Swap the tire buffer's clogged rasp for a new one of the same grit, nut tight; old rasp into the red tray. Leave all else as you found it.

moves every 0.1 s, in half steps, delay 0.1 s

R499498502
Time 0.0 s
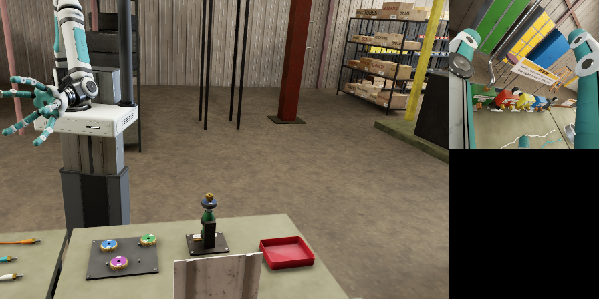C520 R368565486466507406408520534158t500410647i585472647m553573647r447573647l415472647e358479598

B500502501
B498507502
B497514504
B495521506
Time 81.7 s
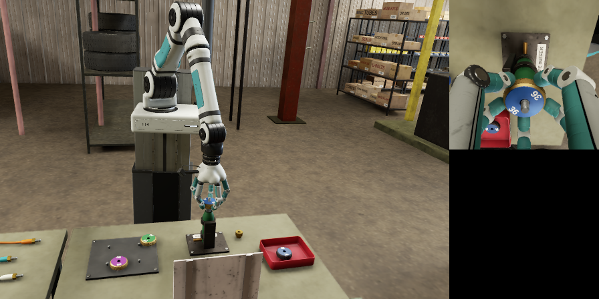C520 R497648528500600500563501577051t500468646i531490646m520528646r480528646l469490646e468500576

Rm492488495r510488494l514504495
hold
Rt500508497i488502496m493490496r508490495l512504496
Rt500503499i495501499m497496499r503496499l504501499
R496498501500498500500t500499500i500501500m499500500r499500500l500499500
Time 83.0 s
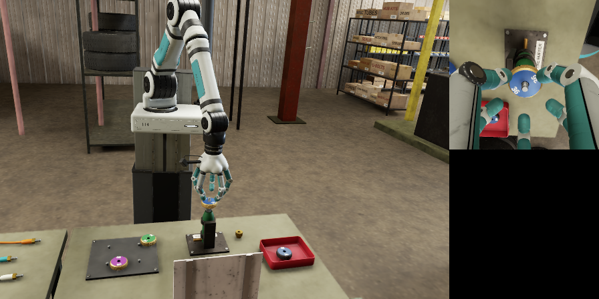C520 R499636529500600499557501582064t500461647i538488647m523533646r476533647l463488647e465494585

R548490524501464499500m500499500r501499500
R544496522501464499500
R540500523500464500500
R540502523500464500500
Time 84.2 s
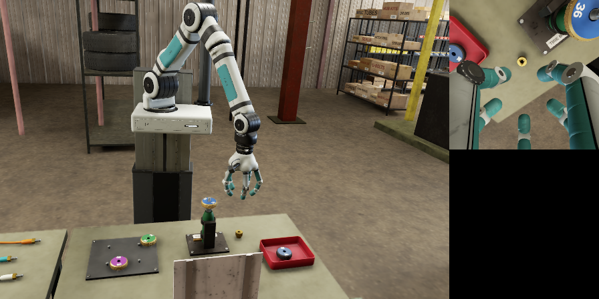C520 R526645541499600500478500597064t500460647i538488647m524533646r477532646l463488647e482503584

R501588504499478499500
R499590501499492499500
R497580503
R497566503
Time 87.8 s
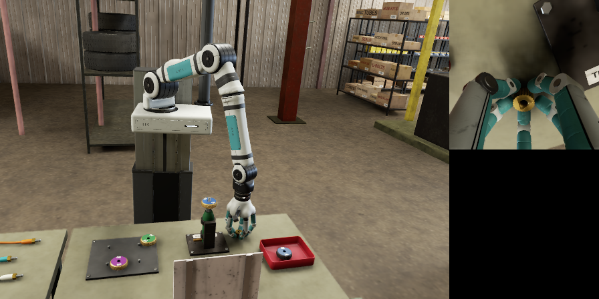C520 R526687542499600499464500593026t500480647i519494646m513517647r487517647l480494647e497531571

Rt500500499i496501500m497496500r500499500l506502500
Rt500503499i497501499m498497499r502496498l504501498
Rt500507497i492503496m495493496r505492495l509502495
Rt500511495i488504493m492490493r509488493l513504492
Ri487504492m492489492r509488492l514504491
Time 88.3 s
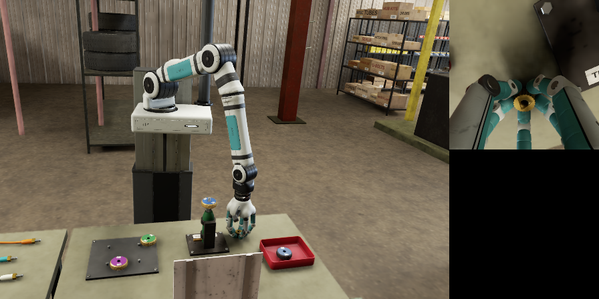C520 R526687542499600500464500593022t500482647i517495646m512516647r488516647l482494647e497531571

Rl514504492
hold
Rm492490493
Rr508489493
hold
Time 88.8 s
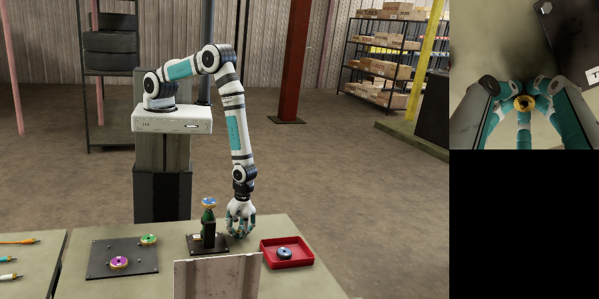C520 R526687542499600499464500593022t500482647i517494646m512515646r489516646l482495646e497531571

hold
R499494501
R499488501
R497480503
R497474503
R499458501
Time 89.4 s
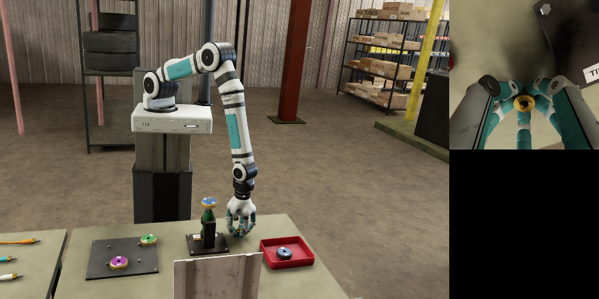C520 R526685542499600499464500593022t500482647i517494646m512515646r489516646l482495646e496528572

R500438500
R497418503500498500500
R497402503500496500500
R499396501500492500500
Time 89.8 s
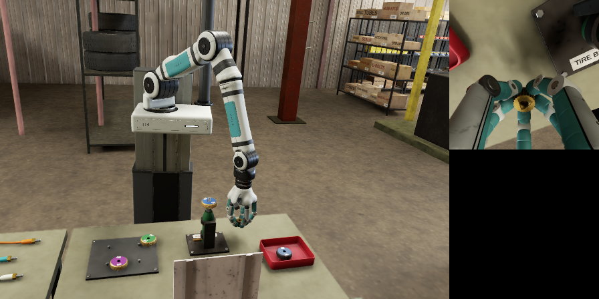C520 R526670542500600499463501593022t500482647i517494646m512515646r489516646l482495646e490515577

R499394501501490501500
R497394503501488501500
R496394501501488499500
R482400495501492499500
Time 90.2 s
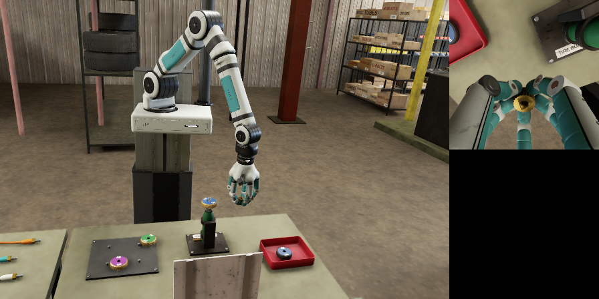C520 R526646542500600499456501590022t500482647i517494646m512515646r489516646l482495646e480500586

R463408485
R439434474501502501500m491491493
R419462463501508501500
R410486460500514500500
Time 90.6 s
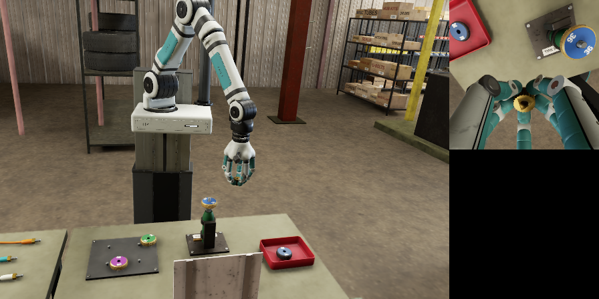C520 R516629538500600500455500589022t500482647i517494646m511515646r488516646l482495646e468492590

R412504461499516501500
R429518469499516501500
R449528479500512500500
R472530490500508500500
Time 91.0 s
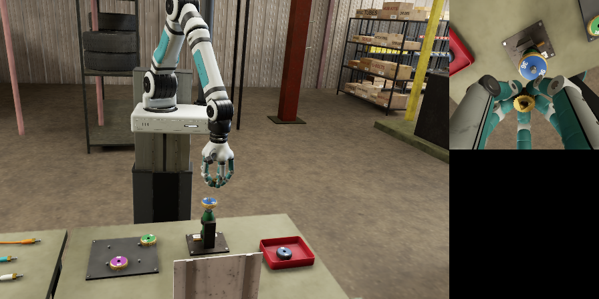C520 R499631529500600500466500594022t500482647i517495646m511516646r488516646l482495646e463493586

R489526499
R496514501499500501500
hold
hold
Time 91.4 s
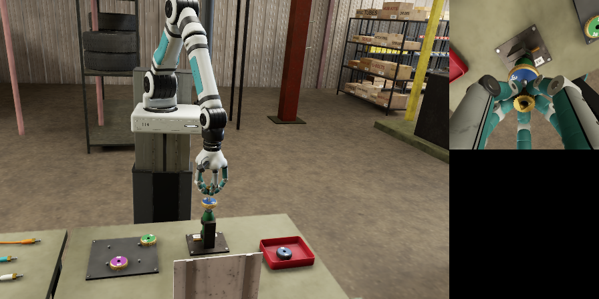C520 R497636528500600500468500595022t500482647i517495646m511516646r488516646l482495646e464494583

hold
R499500501
R499504499
R499506499
R497506500
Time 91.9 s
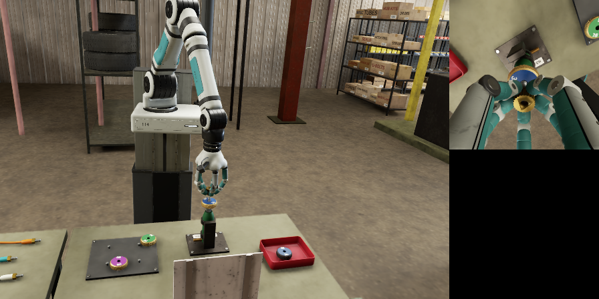C520 R497637528500600500468500595022t500482647i517495646m511516646r488516646l482495646e464495583

R497506503t500510494i488503494m492491494r509490493l514503493
R497506503
R497506503
R499506501
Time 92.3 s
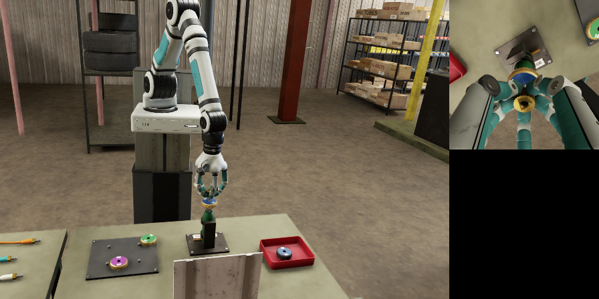C520 R497639528500600500468500595022t500482646i517495646m511516646r489516646l482494647e465496582

R499508501
R497508503
R497506503
R497506503
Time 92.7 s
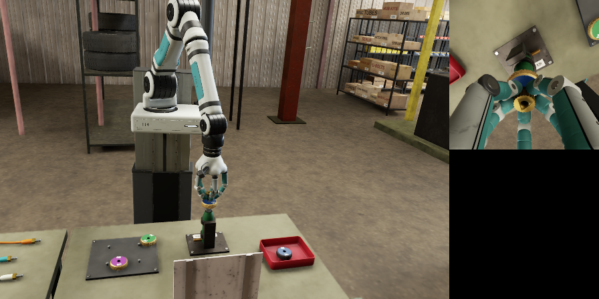C520 R497641528500600500468500595022t500482646i517494646m511516646r489516646l482495647e466497581

R499498501
hold
hold
R497498503
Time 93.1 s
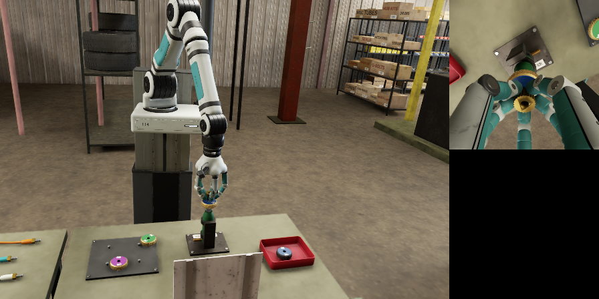C520 R497641528500600500468500595022t500482646i517495646m511516646r489516646l482495647e466497581

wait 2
R497498503500512500500
R497498503500526500500
R497498503500542500500
R497498503499558499500
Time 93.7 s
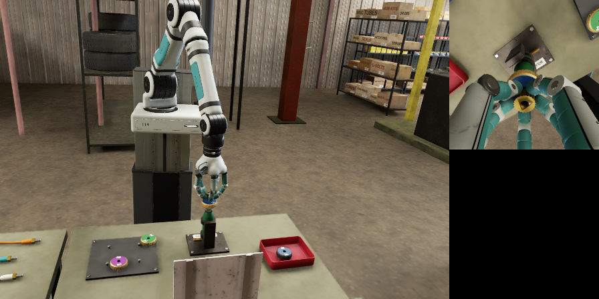C520 R497641528500600500486500599022t500482646i517494646m512516646r489516646l482495647e466497581

R498498504499578499500
R498498504500594500500
R498500504500600500500
R498500504500600500500
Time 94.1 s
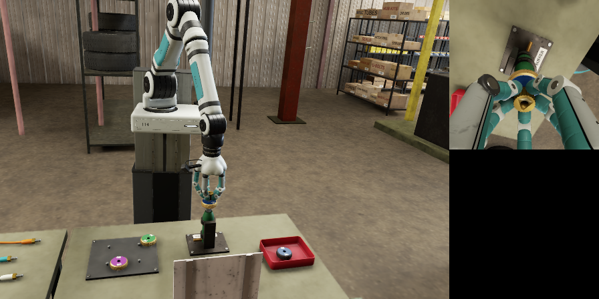C520 R497641528500600500551501586022t500482646i517494646m512515646r489516646l482495647e465496581

R498498504500600500500
R498500504500600500500
R497500503500600500500
R499498501500602500500
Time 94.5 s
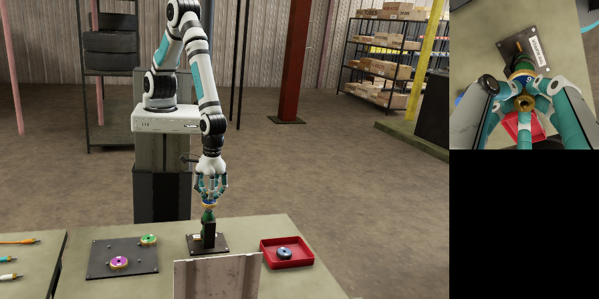C520 R497641528499600500597501526022t500482646i517494646m512515646r489516646l482495647e466496581

R499500501499602499500
R499500501499600499500t500509496i488504493m491491494r507489494
R499500501500600500500
R499500501500600500500
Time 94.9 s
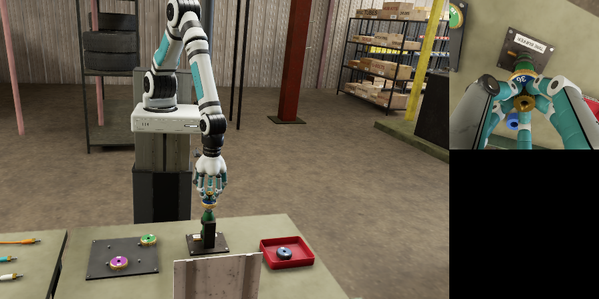C520 R497641528499600500587501451022t500482646i517494646m512515646r489516646l482494647e466497581

R499500501499600499500
R499500501499602499500
R497500500499602499500
R497500500499600499500
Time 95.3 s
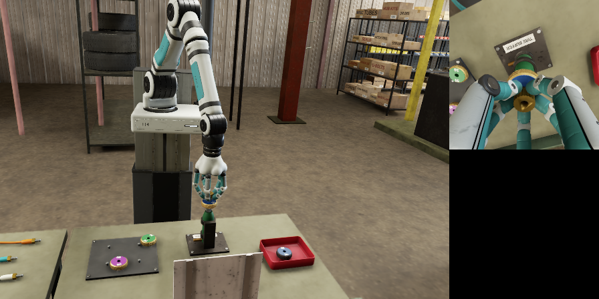C520 R497641528499600500527500404022t500482646i517494646m511515646r488516646l482494647e466497581

R497500500500600500500
R497500500500600500500
R496500501499600499500
R496500501499602499500
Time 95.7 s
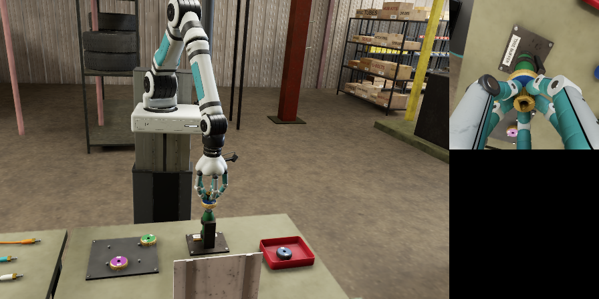C520 R497641528500600500453500412022t500482646i517494646m511515646r488516646l482494647e466497581

R496500501499602499500
R496500501500600500500
R496500501500600500500
R496500501500602500500
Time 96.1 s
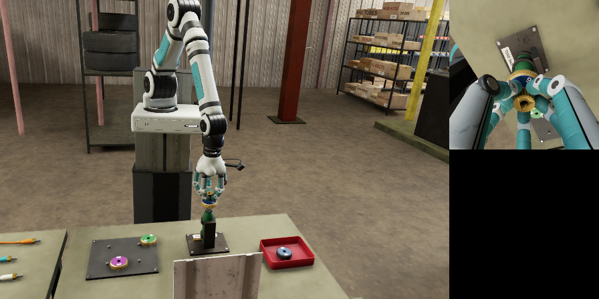C520 R497641528500600500405500470022t500482647i517494646m511515646r488515646l482494647e466497581

R496500504499602499500
R496500504499600499500
R496500504500600500500
R497500503501590501500
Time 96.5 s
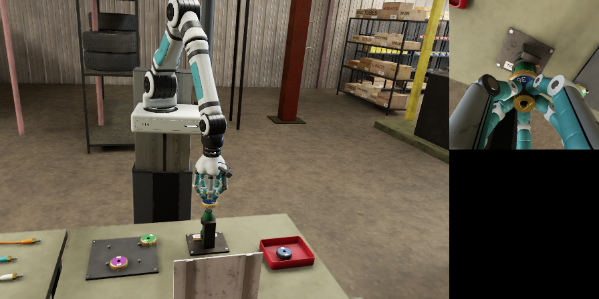C520 R497641528500600500411500546022t500482647i517494646m511515646r488515646l482494647e465497581

R497500503500574500500
R496500504500546500500
R496500504500518500500
Rt500510495i488503494r508491494l514505492
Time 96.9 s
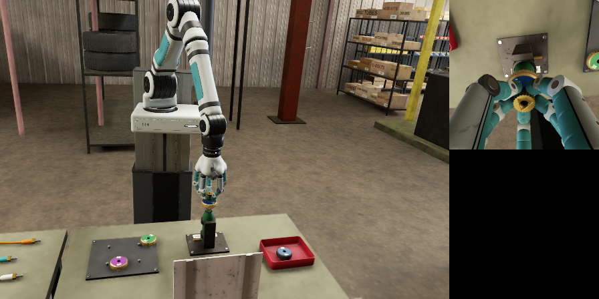C520 R497641528500600500434500575022t500482647i517494646m511515646r488515646l482494647e465497581

hold
R497498503500500500500
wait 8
R497500503500498500500t500506497i492502497m495495497r505494497l509502496
R497500503500494500500t500501499i499500499m499499499r501499499l502500499
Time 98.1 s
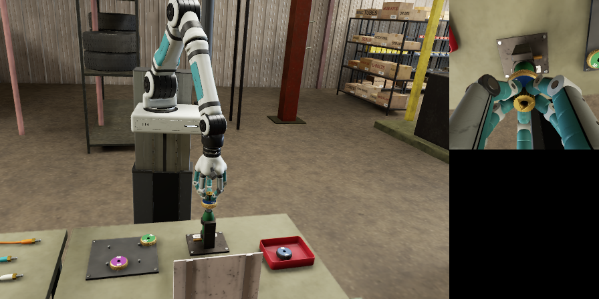C520 R497641528500600500434500575022t500482647i517494646m511515646r489516646l482494647e466497581

R496500504500490500500t500499500i501500500m500501500r500501500l499500500
R497502503500484500500m500501500r500501500
R497500503500472500500t500499500i501500500m501501500r500501500l499500500
R497500503500458500500m501501500r499501500
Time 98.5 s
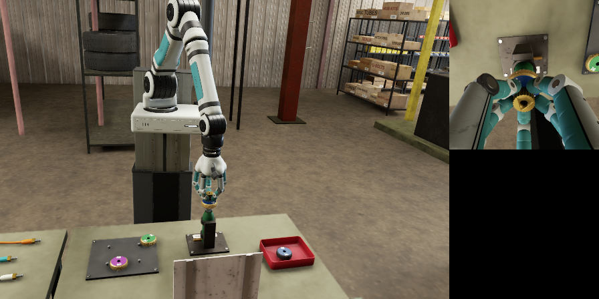C520 R497641528500600500426500568025t500480647i519494646m512517646r488517647l481494647e466497581

R497500503500432500500t500496500i504499500m502503500r498504500l496499500
R497498503500410500500i504498500r498503500
R499498501500402500500m501501500r499502500
R499498501500400500500i501499500m500501500
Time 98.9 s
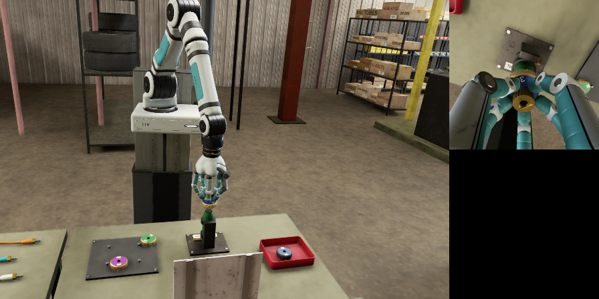C520 R497642528500600500402500518031t500476647i522493646m514519646r486520647l478493647e466497580

R499498501500398500500
R499496501500398500500m500501500
R499496501500400500500
R497498503500400500500
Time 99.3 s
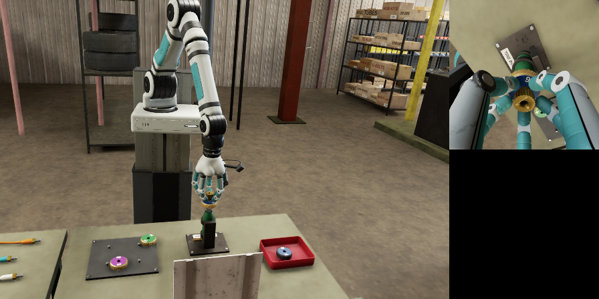C520 R497641528500600500417500444032t500476647i523492646m514519646r486520647l477492647e466497581

R497498503500398500500
R499498501500398500500
R499498501500400500500i501500500
R497498503500400500500
